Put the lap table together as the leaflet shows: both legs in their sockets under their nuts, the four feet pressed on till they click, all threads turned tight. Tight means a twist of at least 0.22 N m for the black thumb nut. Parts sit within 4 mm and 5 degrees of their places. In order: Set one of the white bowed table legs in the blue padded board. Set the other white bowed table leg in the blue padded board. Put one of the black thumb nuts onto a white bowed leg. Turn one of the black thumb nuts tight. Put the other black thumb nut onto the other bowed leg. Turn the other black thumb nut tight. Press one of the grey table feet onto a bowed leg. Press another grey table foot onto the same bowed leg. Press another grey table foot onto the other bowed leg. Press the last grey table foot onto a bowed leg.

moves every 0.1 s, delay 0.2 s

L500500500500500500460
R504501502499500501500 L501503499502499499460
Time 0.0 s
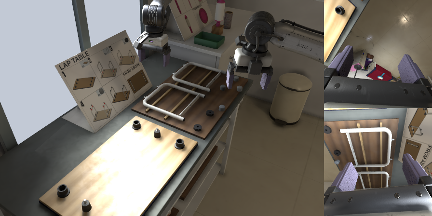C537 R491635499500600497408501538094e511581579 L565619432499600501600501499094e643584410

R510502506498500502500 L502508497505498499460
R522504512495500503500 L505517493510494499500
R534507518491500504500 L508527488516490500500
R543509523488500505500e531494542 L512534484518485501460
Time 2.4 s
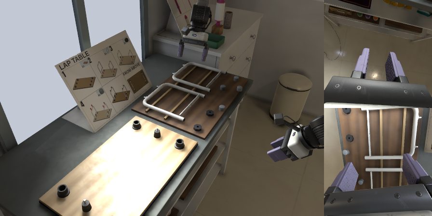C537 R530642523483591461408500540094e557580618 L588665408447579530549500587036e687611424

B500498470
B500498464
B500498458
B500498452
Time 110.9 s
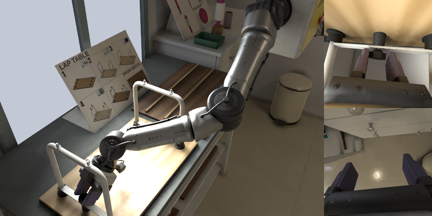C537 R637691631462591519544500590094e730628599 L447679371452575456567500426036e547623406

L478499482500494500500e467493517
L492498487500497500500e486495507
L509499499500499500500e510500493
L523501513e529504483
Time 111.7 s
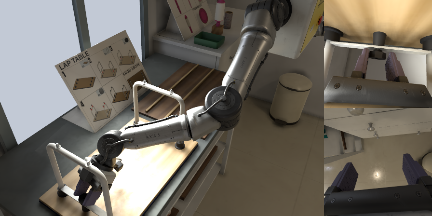C537 R637691631462591519544500590094e730628599 L447678371455576452573500431036e546623406

L480499481500494500500e468494517
L492498486500496500500e486496509
L507498498
L520501513
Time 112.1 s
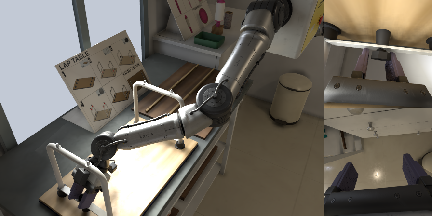C537 R637691631462591519544500590094e730628599 L441679365458576450577500436036e536622411

L521501518
L510501512
L500501504
hold
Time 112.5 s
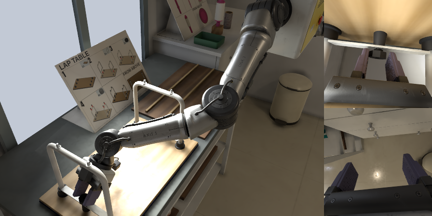C537 R637691631462591519544500590094e730628599 L447678370458576449577500436036e544623407

hold
hold
hold
hold
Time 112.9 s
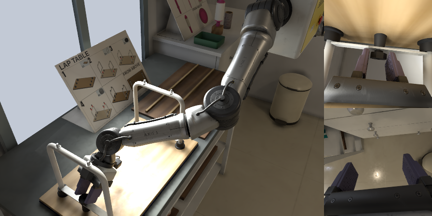C537 R637691631462591519544500590094e730628599 L446678371459576449577500436036e543622407

L488501491
L478501482
L484498484
L499498492
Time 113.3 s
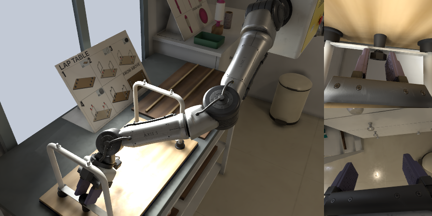C537 R637691631462591519544500590094e730628599 L444679368459576449577499436036e537622411

L513499505
L522501517
L516501518
L503501510
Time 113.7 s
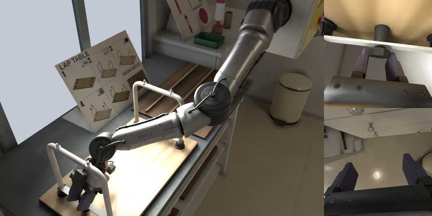C537 R637691631462591519544500590094e730628599 L444678367458575449577500436037e542622408

L486501495
L477499483
L485499483
L498498491
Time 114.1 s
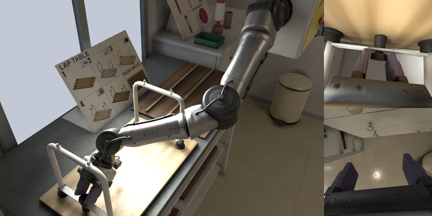C537 R637691631462591519544500590094e730628599 L444679368459576449577499437037e537622410

L512499505
L522501516e528497480
L516502517e519497487
L502502510
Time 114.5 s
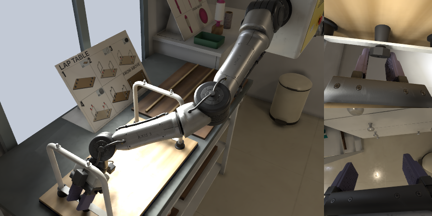C537 R637691631462591519544500590094e730628599 L444678367458576449577500436036e542621407

L487501496
L478499483
L485498483
L498498490
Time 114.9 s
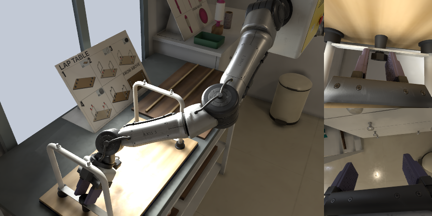C537 R637691631462591519544500590094e730628599 L444679368459576449577499437037e537621410

L514500504
L522501516
L515502517
L502502509
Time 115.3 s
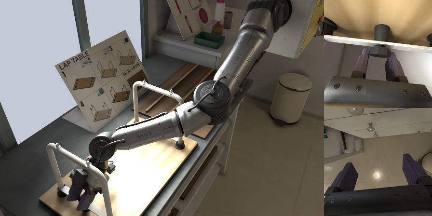C537 R637691631462591519544500590094e730628599 L444678367458576449577500436037e542620407

L488501495
L479499484
L485498484
L498498492
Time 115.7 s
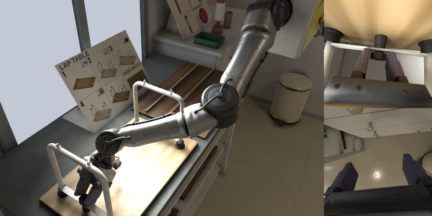C537 R637691631462591519544500590094e730628599 L444679368459576449577499437037e537620410

L513500504
L521501515
L514501516e517496487
L502501510
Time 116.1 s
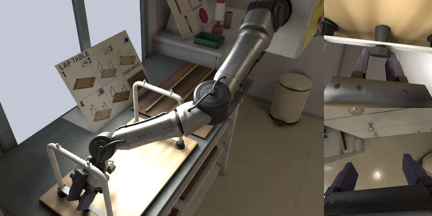C537 R637691631462591519544500590094e730628599 L444678367458576449577500436037e541620407

L487500496
L479500484
L486499484
L498498492
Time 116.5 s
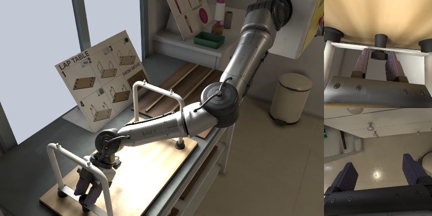C537 R637691631462591519544500590094e730628599 L444679368459576449577499437036e537619409

L511499505
L520501515
L514501515
L501501509
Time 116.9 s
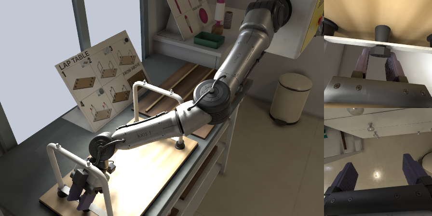C537 R637691631462591519544500590094e730628599 L444678367459576449577500436036e541619406

L488501496
L480500485
L486498484
L497498492
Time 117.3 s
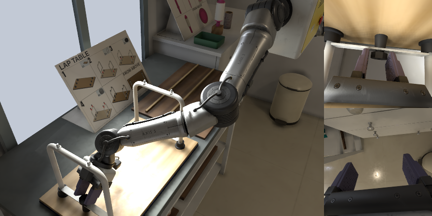C537 R637691631462591519544500590094e730628599 L444679368459576449577499437037e537619409

L511499504
L521501515e523492481
L514501516
L501501509
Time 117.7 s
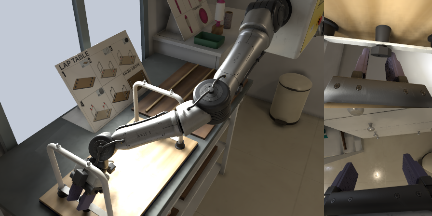C537 R637691631462591519544500590094e730628599 L444678367459576449577500436036e541617406

L487501496
L480500484
L486498485
L498498491
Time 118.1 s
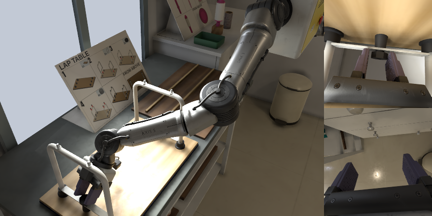C537 R637691631462591519544500590094e730628599 L444679368459576449577499437037e537618409

L511499503
L520500514
L514501514
L503502507
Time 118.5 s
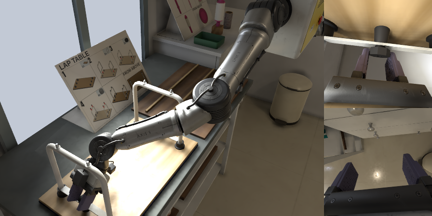C537 R637691631462591519544500590094e730628599 L444678367458576449577500436036e541617406

hold
hold
hold
hold
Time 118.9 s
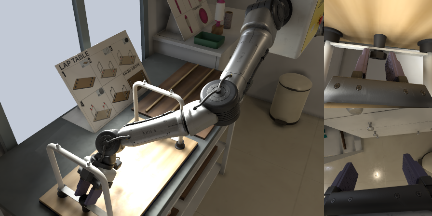C537 R637691631462591519544500590094e730628599 L446679370459576449577500437036e541617406

L500500501
hold
hold
L499500501
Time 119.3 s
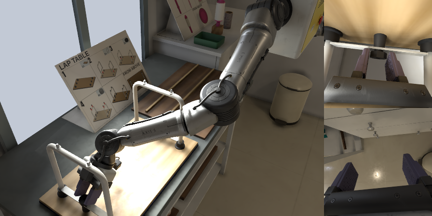C537 R637691631462591519544500590094e730628599 L446679370459576449577500436036e541617406

hold
hold
L499500499500496500500
L499500497500491500500
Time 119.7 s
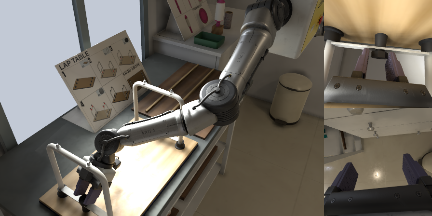C537 R637691631462591519544500590094e730628599 L446678370459576449577500437036e541617406

L499500496500487501500
L499500495500485501500
L500500495500484500500
L500500496500484500500
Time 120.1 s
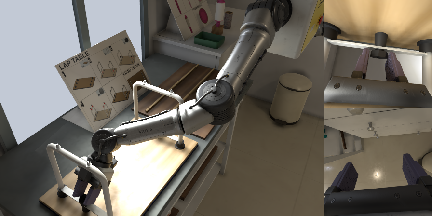C537 R637691631462591519544500590094e730628599 L445678369466575444586500448036e537619409

L499500496500485500500
L499500496500487500500
L499500498500492500500
L500500499
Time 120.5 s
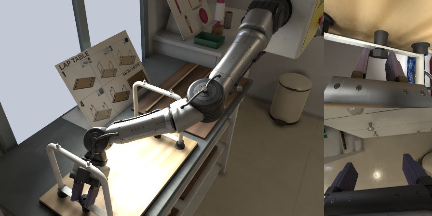C537 R637691631462591519544500590094e730628599 L445679367479576438595500469036e530621416

hold
L500500500500501500464
hold
L500500500500500500500
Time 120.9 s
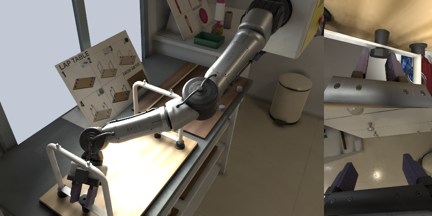C537 R637691631462591519544500590094e730628599 L445679366482576437596500473036e529621416

hold
hold
hold
hold
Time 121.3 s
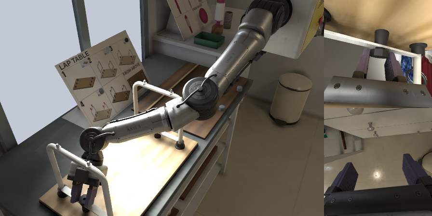C537 R637691631462591519544500590094e730628599 L445678366482576437596500473033e529621416

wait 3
L500500500
hold
hold
L499500500500507500500
L498500500500514500500
L498500501500517500500
L498500501500518500500e514492485
L498500501500518500500
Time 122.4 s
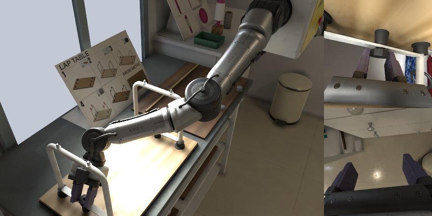C537 R637691631462591519544500590094e730628599 L445678366475576440592500461033e533620412

L498500501500518500500
L498500501500518500500
L498500501500518500500
L499500502499518500500e509491490
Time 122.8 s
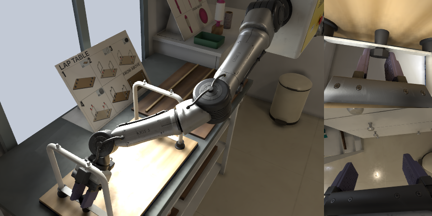C537 R637691631462591519544500590094e730628599 L444679367460576448580500440034e538617408

L499500502500518500500
L500500502500518500500
L500500502500518500500
L500500503500518499500
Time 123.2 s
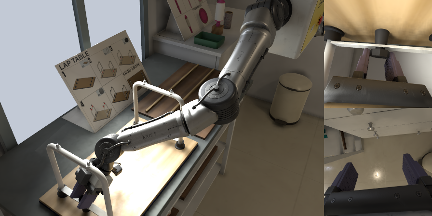C537 R637691631462591519544500590094e730628599 L443679367448575460562501421033e541614404

L500500502500516499500
L500500501499510500500
hold
hold
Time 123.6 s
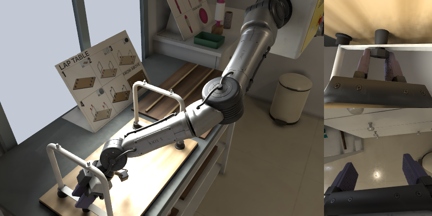C537 R637691631462591519544500590094e730628599 L443679368440575473542501409031e543613403

L500500500500502500519
L500499500
hold
hold
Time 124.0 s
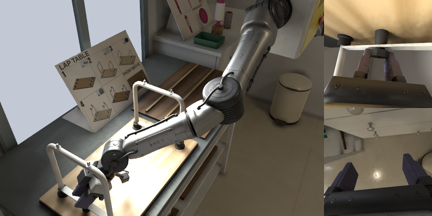C537 R637691631462591519544500590094e730628599 L443679368440575473541501409031e543613403

hold
hold
hold
hold
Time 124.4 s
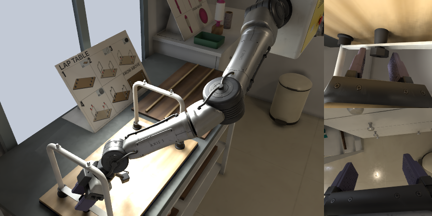C537 R637691631462591519544500590094e730628599 L443678368439575474540500408050e543613403

hold
L505499501
L510498504
L518496507
L525493510
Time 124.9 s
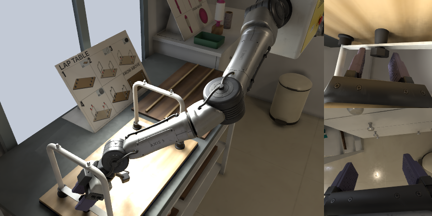C537 R637691631462591519544500590094e730628599 L444678369439575474540500408050e546612401

L530491511e538505486
L531490511e542516491
L527491510e539522497
L522493509e530520500
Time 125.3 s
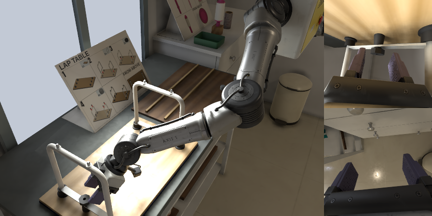C537 R637691631462591519544500590094e730628599 L455675373440575474540500408050e561614396

L512496505e516512501
hold
hold
hold
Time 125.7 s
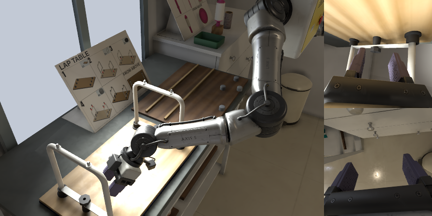C537 R637691631462591519544500590094e730628599 L462672377439575474540500408050e570619397

hold
R500499500 L501499501
R500495500e500495500 L500495501e500495500
R500489500e500488500 L500489500e499489500
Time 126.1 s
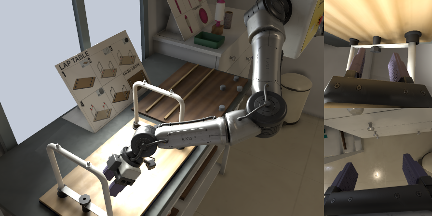C537 R637691631462591519544500590094e730628599 L462672377439575474540500408050e570619397

R500483500e500483500 L499483500e499483500
R500479500e500480500 L500479500e500480500
R500474500e501477500 L500475500e500477499
R500475500e501477501 L500475500e500477499
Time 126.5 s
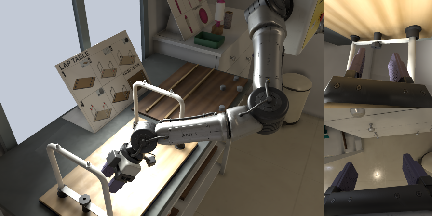C537 R637685631462591519544500590094e730622599 L462666377439575474540500408050e570613397

R500478500e500479501 L500478500e500479500
R500480500e500480500 L500479500e500480500
R500479500e500480500 L500479500e500480500
R500480500e500481500 L500480500e500481500
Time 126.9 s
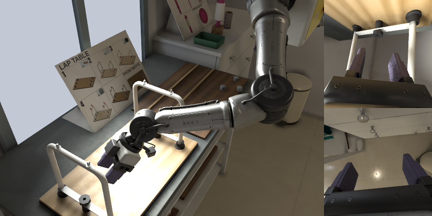C537 R637675631462591519544500590094e730612600 L462656377439575474540500408050e570603396

R500481500e500481500 L500482500e500481500
R500482500e499481500 L500482500e500481501
R500481500e499480500 L500481500e500480501
R500479500e500479500 L500479500e500479500
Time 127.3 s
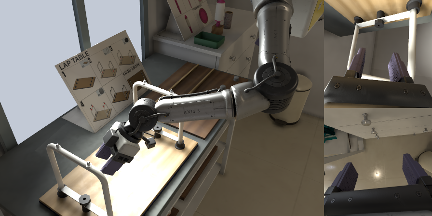C537 R637666631462591519544500590094e731604600 L462648377439575474540500408050e570595396

R500479500e500480500 L500479500e500479500
R500480500e500480500 L500480500e500480500
R500481501e499480500 L500480500e500480500
R500479501e500479500 L500479500e500479500
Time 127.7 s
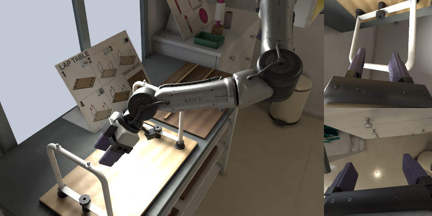C537 R637657631462591519544500590094e731595600 L462639377439575474540500408050e570586396

R500478500e500479500 L500479500e500479500
R500479499e500480500 L500480500e500479500
R500482500e500481500 L500481500e499480500
R500486500e499482499 L500485500e499482501
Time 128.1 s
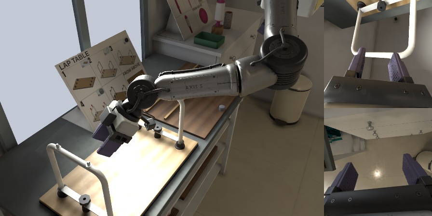C537 R637648631462591519544500590094e731586600 L462630377439575474540500408050e570577396

R500491500e498487499 L500491500e499487502
R500496500 L500496500
hold
hold
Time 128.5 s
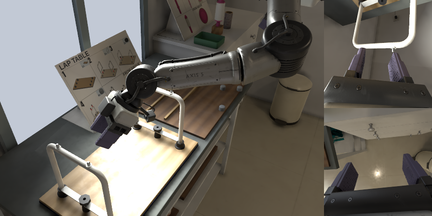C537 R637643631462591519544500590094e730580599 L462624377439575474540501408050e569572397

hold
hold
L506505501496503499500e506507502
L513512503492506497500e513514504
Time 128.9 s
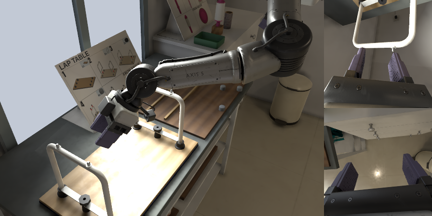C537 R637643631462591519544500590094e730581599 L462624377439575474540501408050e570572397

L524523506486511495500e520514503
L532531508480516493500e525507500
L538536508477519491500
L541538509476519490500
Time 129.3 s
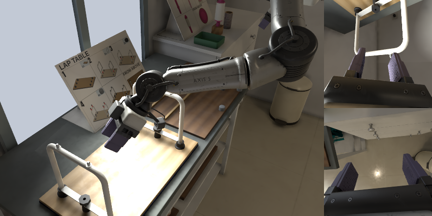C537 R637643631462591519544500590094e730581599 L471633379441574469524479405050e577577398

L541539509476519489500
L541539510477519488500
L541538510477519487500
L541537512477519486500
